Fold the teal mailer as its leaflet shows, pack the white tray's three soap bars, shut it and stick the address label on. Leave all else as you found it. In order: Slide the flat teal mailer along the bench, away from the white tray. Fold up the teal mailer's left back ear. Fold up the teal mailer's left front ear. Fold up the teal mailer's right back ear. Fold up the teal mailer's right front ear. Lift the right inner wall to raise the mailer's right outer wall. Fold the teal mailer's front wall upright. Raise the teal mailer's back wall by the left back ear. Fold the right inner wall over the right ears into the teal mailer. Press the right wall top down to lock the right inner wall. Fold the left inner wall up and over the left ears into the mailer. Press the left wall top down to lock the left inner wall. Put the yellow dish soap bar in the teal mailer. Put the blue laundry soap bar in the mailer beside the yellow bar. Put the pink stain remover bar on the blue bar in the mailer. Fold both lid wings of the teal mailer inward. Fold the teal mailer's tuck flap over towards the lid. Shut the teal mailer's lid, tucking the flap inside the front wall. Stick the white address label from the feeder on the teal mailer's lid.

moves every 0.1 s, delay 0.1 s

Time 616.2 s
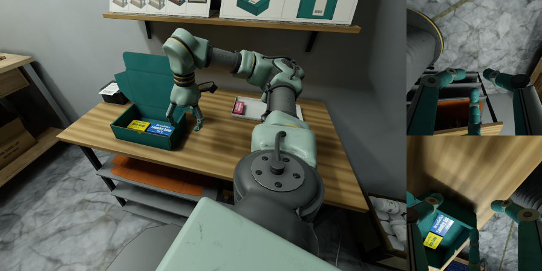C543 R492594372501600503481503402079t500436647i534520646m467519647e559552367 L383587235485598509407489466034t500525646i521487647m479488646e384542161 E440543

R561505553506461489500
R560505557507459488500
R559505557507458488500
R559505557507458488500
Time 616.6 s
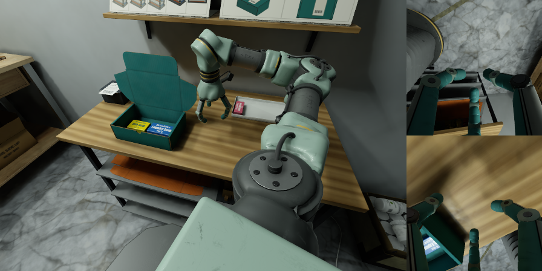C543 R513596389510599511524508403079t500436647i534520646m467519647e573550360 L383587235485599509407489466034t500525646i521487647m479488646e384542161 E440543

R559505556507458489500e526493481
R559505556508458489500e524493481
R559505556508458489500e522497482
R559505556508458489500
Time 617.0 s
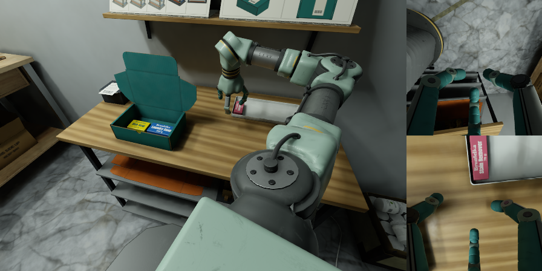C543 R533598409514596525568509427079t500436647i534520646m467519647e582547354 L383587235485598509407489466034t500525646i521487647m479488646e384542162 E440543

R556505553507461490500
R540503538505472493500
hold
R505498505502495499500
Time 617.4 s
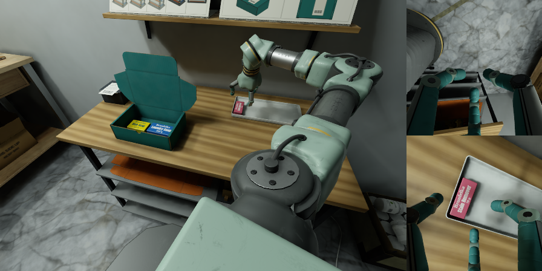C543 R551600426512592537592504461079t500436647i534520646m467519647e588545349 L383587235485598509407489466034t500525646i521487647m479488646e384542161 E440543

R500498499
hold
R500500499499500500500
R501509502489499502500
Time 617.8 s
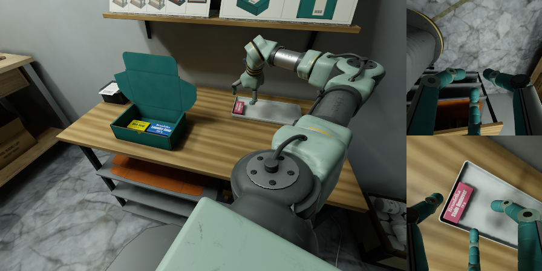C543 R554600429511591539595503468079t500436647i534520646m467519647e588545348 L383587235485599509407489466034t500525646i521487647m479488646e384542161 E440543

R502519504478498505500
R502525505472497507500
R502525506472497508500
R501522503477497507500
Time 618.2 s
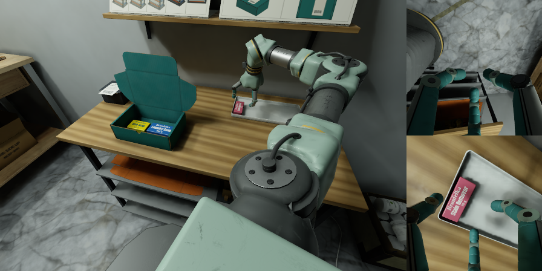C543 R554606430506598521595500470079t500436647i534520646m467519647e581547354 L383587235485598509407489466034t500525646i521487647m479488646e384542162 E440543

R501517501
R501513498494499502500
R502510498
R502507498
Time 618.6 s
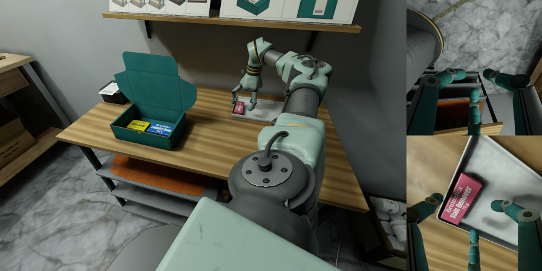C543 R554613430500600500596501472079t500436647i534520646m467519647e571551361 L383587235485599508407489466034t500525646i521487647m479488646e384542161 E440543

R501504499
R503502498
R507500497
R511498496
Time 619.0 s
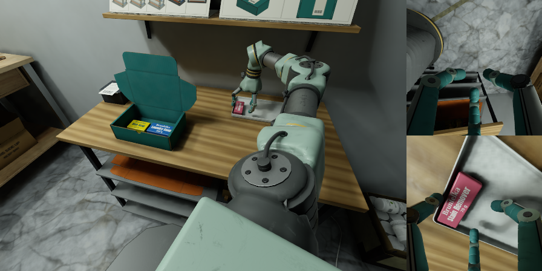C543 R554615431500600500596500472079t500436647i534520646m467519647e570551362 L383587235485598509407489466034t500525646i521487647m479488646e384542161 E440543

R514498495
R512498495
R508499496
R503499498t500499500
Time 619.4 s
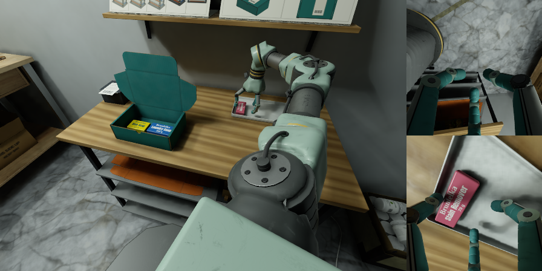C543 R558616429500600500596500472079t500436647i534520646m467519647e573550360 L383587235485598509407489466034t500525646i521487647m479488646e384542161 E440543

R498501499
R496503500t500498500
R496507499t500500501
R498507499t500501500
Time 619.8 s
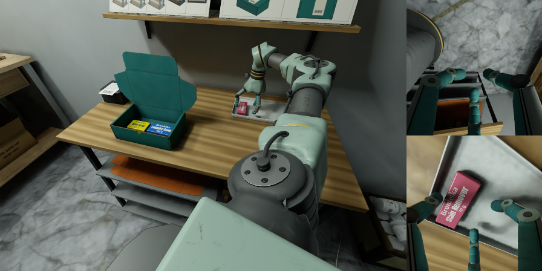C543 R558616429500600500596500472080t500435647i534520646m467519647e573550360 L383587235485598509407489466034t500525646i521487647m479488646e384542161 E440543

R500505499
hold
hold
hold
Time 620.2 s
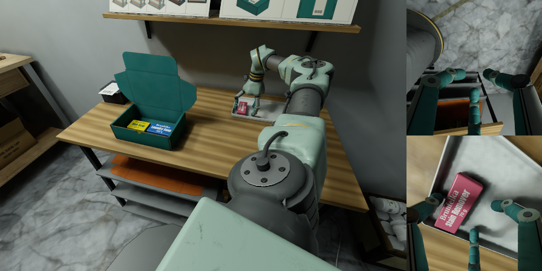C543 R558619430500600500596500472079t500436647i534520646m467519647e572551361 L383587235485598509407489466034t500525646i521487647m479488646e384542161 E440543

Rt500509500i497498500m503498500
Rt500518500i490494500m510494500
Rt500516500i490494500m510494500
Rt500499500i490494500m511494500
Ri490494500m511494500
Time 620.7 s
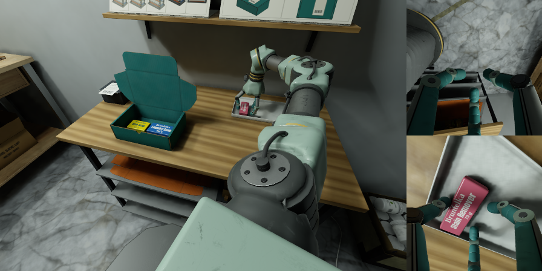C543 R558619430500600500596500472058t500451647i527516646m474515647e572551361 L383587235485598509407489466034t500525646i521487647m479488646e384542161 E440543

Ri490494500m511494500
Rt500497500i490494500m507496500
R500495498502500499500i495497500m505497500
R500479497509500497500i496498500m503498500
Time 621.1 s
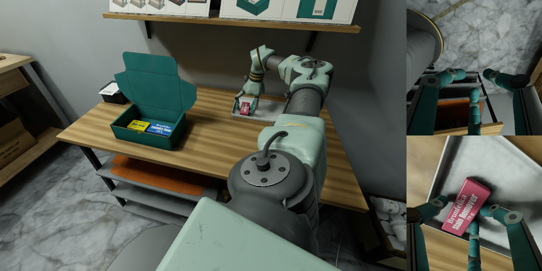C543 R558619430500600500596500472046t500444647i517510647m485509647e572551361 L383587235485598509407489466034t500525646i521487647m479488646e384542161 E440543

R500460495517501495500t500507500i495497497m506496497e533485477
R498446492525502493500i498499500m501499500e543483467
R494442488530505492500t500512499
R479453477524514495500t500512500m499501501
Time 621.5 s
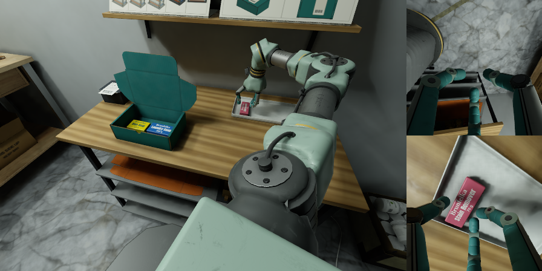C543 R558609429505599516596500471034t500449647i511506645m490506646e581546354 L383587235485599508407489466034t500525646i521487647m479488646e384542161 E440543

R462468463514525500500t500512500
R447484452502535506500t500512500
R443492447496540510500t500512500e484505515
R442496446494542511500t500512500
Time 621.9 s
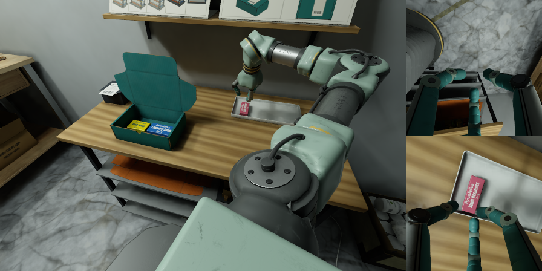C543 R548596420514593534587505450026t500464647i511507647m489506647e587543349 L383587235485598509407489466034t500525646i521487647m479488646e383542162 E440543

R442496445493542512500t500512500
R442495445493541512500t500512500
R443495445493541512500t500510500i499499500
R443496445493541511500t500505497i491495495m508495495
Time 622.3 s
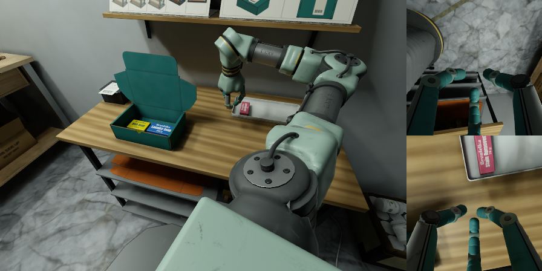C543 R528595401515597520552510415015t500479647i511507647m489506647e581545355 L383587235485599508407489466034t500525646i521487647m479488646e384542162 E440543

R443496445493542511500t500504500i500500499m499500500
R442497447493541511500t500504499i496498498m504498498
R441496449493540511500t500509497i491495495m509495495
R436497464494533509500t500501501i503502502m497502502
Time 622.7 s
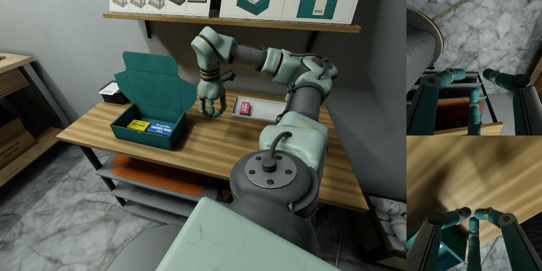C543 R508594383508599507505507400006t500486646i508505645m491505645e571549362 L383587235485598509407489466034t500525646i521487647m479488646e384542162 E440543

R431498484496524507500t500498502e440513525
R426500506498513504500m496503502e430512525
R425501520
R426502526
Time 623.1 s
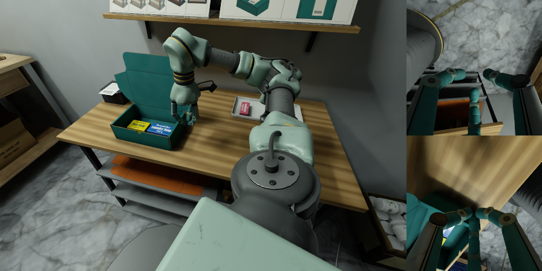C543 R485594375500600500473501404008t500487647i510506646m489506647e552555370 L383587235485598509407489466034t500525646i521487647m479488646e384542162 E440543

R427501527
R444500521
R468500512
R491499504
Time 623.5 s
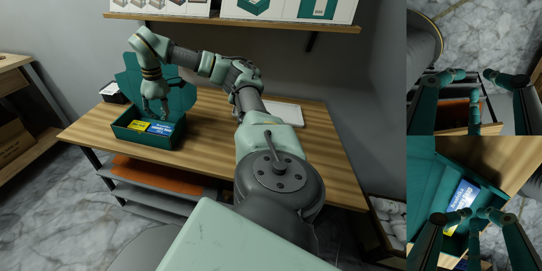C543 R461595384500600500472500404009t500487647i511506647m489506647e528555374 L383587235485599509407489466034t500525646i521487647m479488646e384542161 E440543

hold
hold
hold
hold
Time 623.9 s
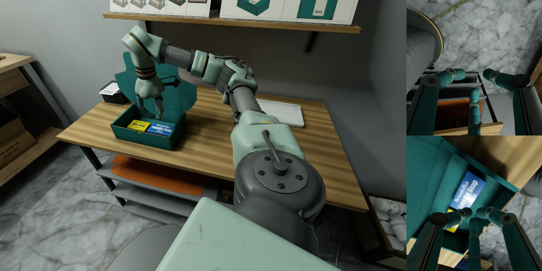C543 R458595385500600500472500404009t500487647i511506647m489506647e525555374 L383587235485598509407489466034t500525646i521487647m479488646e384542161 E440543

hold
R500499500
hold
hold
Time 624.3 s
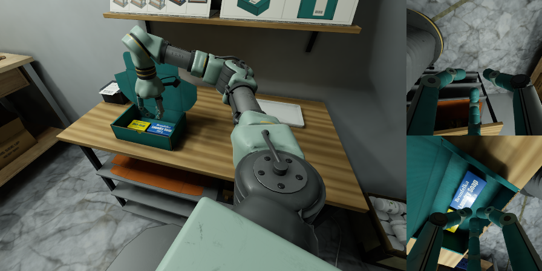C543 R458595385500600500472500404009t500487647i511506647m489506647e525555374 L383587235485599509407489466034t500525646i521487647m479488646e384542161 E440543

hold
R526498490t500499500i502501500m499501500
R551497481t500490500i509505500m491505500
R574495474500501500500t500482500i516509500m484509500
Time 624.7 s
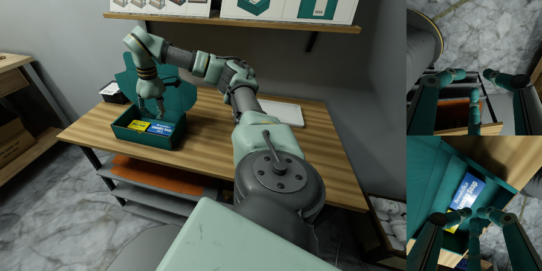C543 R459595385500600500472500404010t500487647i511507647m489506647e526555374 L383587235485599509407489466034t500525646i521487647m479488646e384542161 E440543

R579495473500500500500t500477500i521512500m479512500
R580496481500495498500t500478500i520511500m480512500
R578498494501487496500
R571501515503476493500i507504500
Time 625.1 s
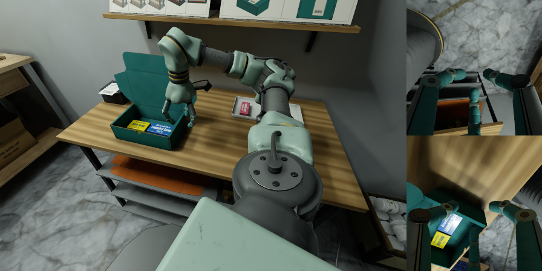C543 R487594377500600501475501403063t500460647i534519647m466519647e552554370 L383587235485598509407489466034t500525646i521487647m479488646e384542161 E440543

R563503533505467491500
R557504545506462489500
R555504550506460488500
R554505551506459488500e524494486
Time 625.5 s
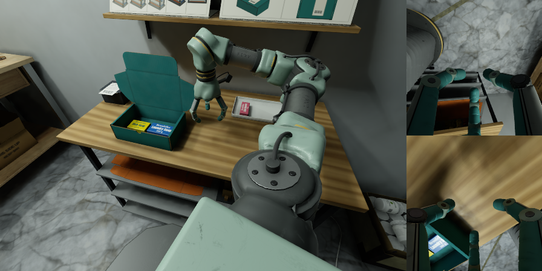C543 R509595388509599508512507401072t500456647i538522647m462522647e569550363 L383587235485598509407489466034t500525646i521487647m479488646e384542162 E440543

R554505551507459488500e522495486
R554505550507458489500e523494484
R554504550507459489500e522494484
R554504550507459489500e522494483
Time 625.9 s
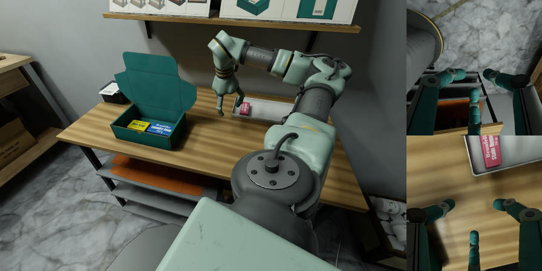C543 R528598406515597521557509419072t500456647i538522647m462522647e578548357 L383587235485598509407489466034t500525646i521487647m479488646e384542161 E440543

R554504550507459488500
R554504550507459488500
R552504547506461489500
R537502533505472493500
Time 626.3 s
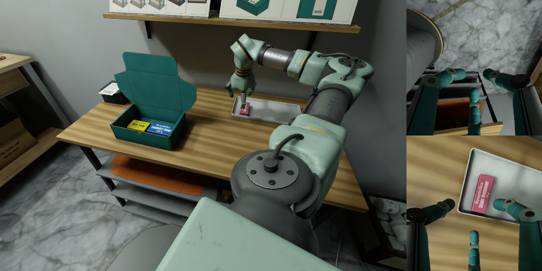C543 R546600424514593535589503455072t500456647i538522647m462522647e585546351 L383587235485598509407489466034t500525646i521487647m479488646e384542161 E440543

R519500517
R505498504502495499500
hold
hold
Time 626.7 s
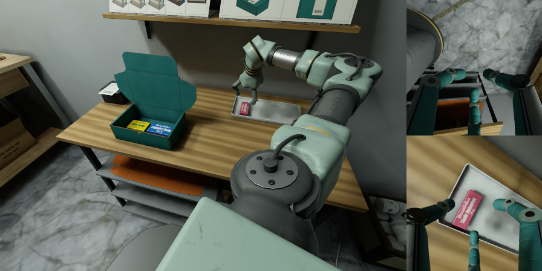C543 R553600431511591541596500473072t500456647i538522647m462522647e587545349 L383587235485598509407489466034t500525646i521487647m479488646e384542161 E440543

hold
hold
hold
R500498498
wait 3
R503507499492500502500
R506516499484500504500
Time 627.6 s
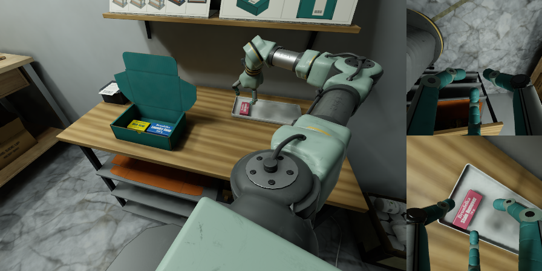C543 R553600431511591541596500473072t500456647i538522647m462522647e587545349 L383587235485598509407489466034t500525646i521487647m479488646e384542161 E440543

R508523500478500506500
R508524500477500507500
R506522501477500507500
R503520501478500506500
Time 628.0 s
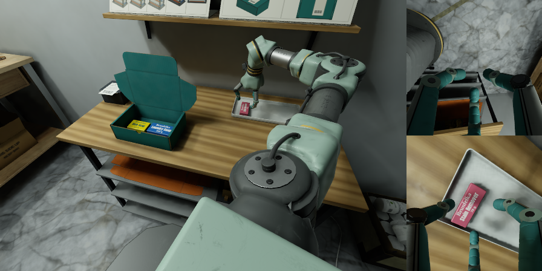C543 R555607430506598521596500473072t500456647i538522647m462522647e581547354 L383587235485598509407489466034t500525646i521487647m479488646e384542161 E440543

R501518500484500504500
R500517499
R501516498
R501514498
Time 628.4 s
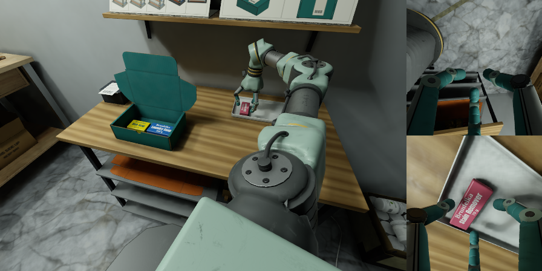C543 R556614430500600500596500473072t500456647i538522647m462522647e571551361 L383587235485599509407489466034t500525646i521487647m479488646e384542161 E440543

R501509499
R501504499
hold
hold
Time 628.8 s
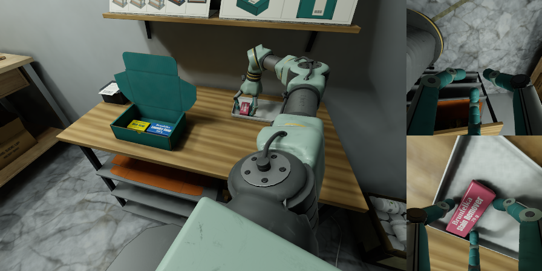C543 R556619430500600500596500473072t500456647i538522647m462522647e570552362 L383587235485598509407489466034t500525646i521487647m479488646e384542161 E440543

hold
Rt500505500i496498500m504498500
Rt500512500i489494500m510494500
Rt500512500m510494500
Rt500506500i489494500m511494500
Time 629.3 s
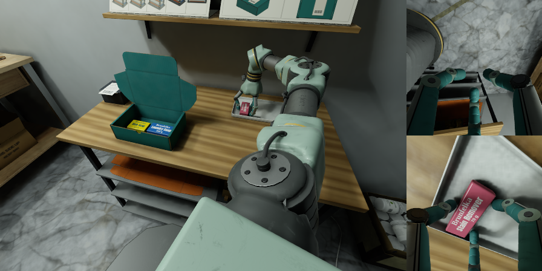C543 R556619430500600500596500473068t500458647i536521647m464521647e571552362 L383587235485598509407489466034t500525646i521487647m479488646e384542161 E440543

Rt500497500i501500500m511494500
Rt500497499m511493499
Rt500507498i495496498m502497498
Rt500517496i485491495m505495496
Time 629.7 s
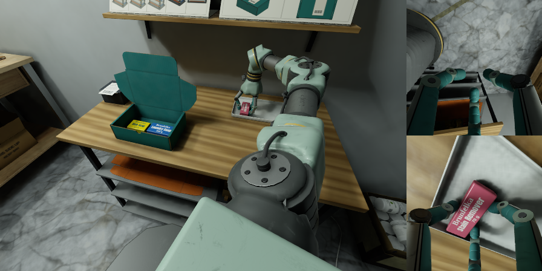C543 R556619430500600500596500473051t500461647i529517647m477515647e571552362 L383587235485598509407489466034t500525646i521487647m479488646e384542161 E440543

Rt500522494i479487492m511491494
Rt500522493i482486492m514488492
Ri490486494m512486493
Rt500519494i495486496m509486494
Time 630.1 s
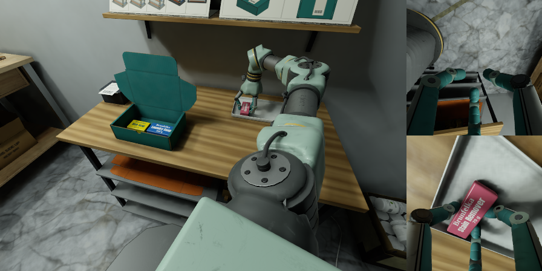C543 R556619430500600500596500473039t500465647i517516644m481515645e571552362 L383587235485598509407489466034t500525646i521487647m479488646e384542161 E440543

Ri496485496m508485495
hold
Rt500520493i496484495m506485494
Rm505485495
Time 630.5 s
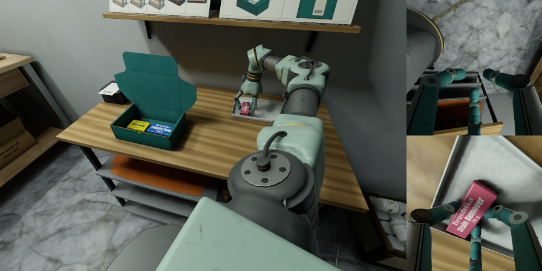C543 R556619430500600500596500473038t500464647i518515644m482514645e571552362 L383587235485598509407489466034t500525646i521487647m479488646e384542161 E440543

R500495498502500500500
R500480497508500498500i488490493m511490493
R499461496517500496500
R497446492525502493500
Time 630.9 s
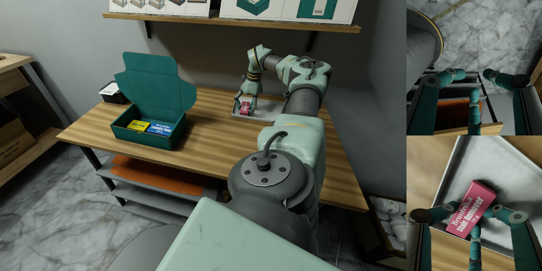C543 R556618430501600502596500473038t500464647i518514644m483514644e572551360 L383587235485599508407489466034t500525646i521487647m479488646e384542161 E440543

R494441488530504492500
R480451477525514495500e528485475
R463467465514525500500
R449483454503535506500
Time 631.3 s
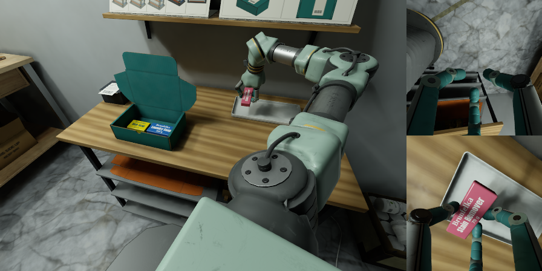C543 R554600428511594532595500468035t500464647i514515643m486515643e586542350 L383587235485598509407489466034t500525646i521487647m479488646e383542161 E440543

R444492450496540509500
R443495448494541511500
R444496447493542512500
R445496446493542512500
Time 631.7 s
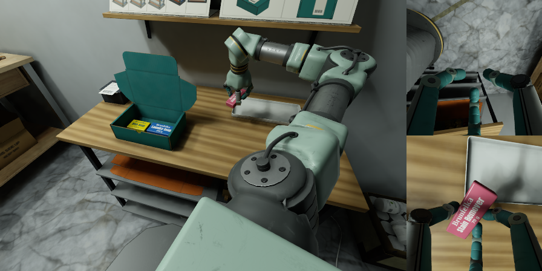C543 R536595412516595527572508431035t500464647i514515643m486515643e583542353 L383587235485599508407489466034t500525646i521487647m479488646e384542162 E440543

R445496447493542511500
R445496447493541511500
R444496448493541511500
R444496449494541511500
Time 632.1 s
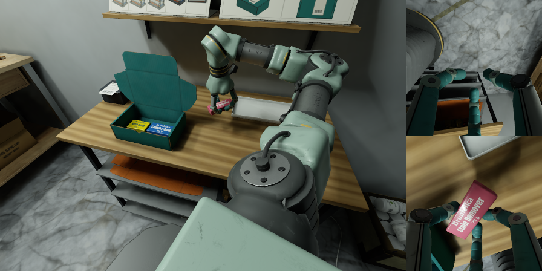C543 R517594394513598513530509405035t500464647i514515643m486515643e574547359 L383587235485598509407489466034t500525646i521487647m479488646e384542162 E440543

R443496450494540511500i493488495
R439497464495534509500e455514521 Le500501501
R433498483496525507500e443515523
R427499504497514504500e430512524
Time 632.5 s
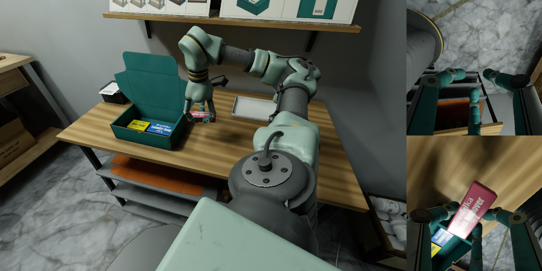C543 R498594378503600503484503401035t500464647i514515643m486515643e563552366 L383587235485598509407489466034t500525646i521487647m479488646e384542162 E440543

R425501518e423510520
R426502525m507488495e423504515
R428501527e425497509
R445500521501500501500e444495504
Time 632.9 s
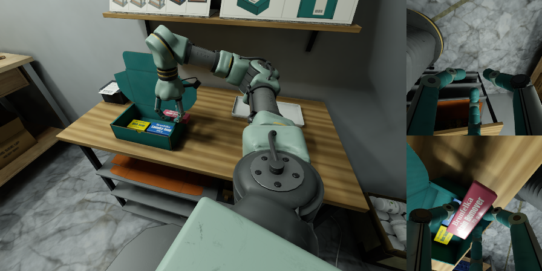C543 R472594382501600499472499404035t500464647i514515643m486515643e539555373 L383587235485599508407489466034t500525646i521487647m479488646e384542161 E440543

R469498512
hold
hold
R502498500
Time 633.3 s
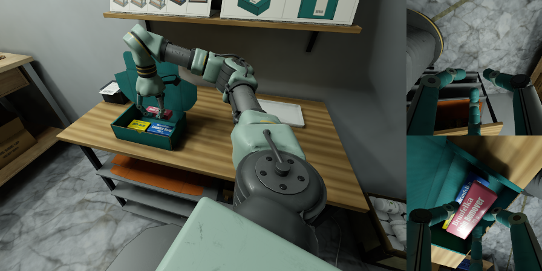C543 R458595387500600500472500404035t500464647i514515643m486515643e525554374 L383587235485599509407489466034t500525646i521487647m479488646e385542161 E440543

R501499500
R500508500
R500520500
R501532499i494487495
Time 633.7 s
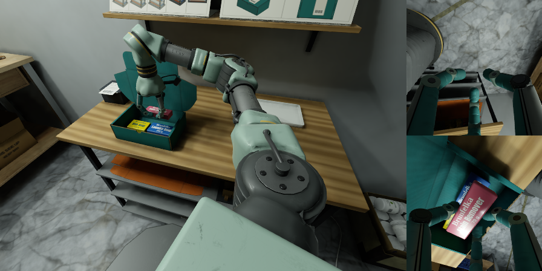C543 R458595388500600500472500404035t500464647i514515643m486515643e525554374 L383587235485598509407489466034t500525646i521487647m479488646e384542161 E440543

R501536499
R501531499
R501522499
R501514499
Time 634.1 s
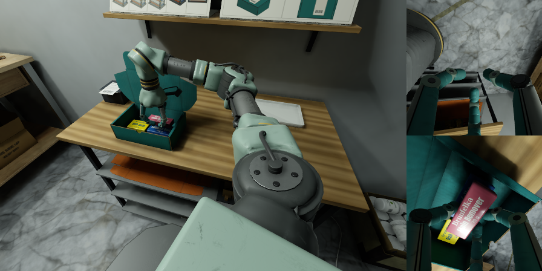C543 R458607388500600500472500404035t500464647i514515643m486515643e526560373 L383587235485598509407489466034t500525646i521487647m479488646e384542161 E440543

R501510499
R501507499
hold
hold
